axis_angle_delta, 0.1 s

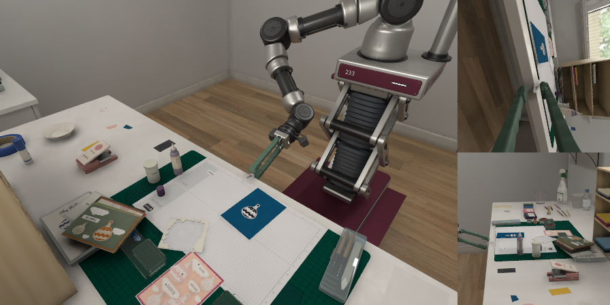R 632 -101 3, 94 1 -35, 35 0 94, 29. Camera 1156 285 557, -58 -55 -59, -68 73 -2

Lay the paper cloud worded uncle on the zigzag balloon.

position: 0.5 -0.1 0.2
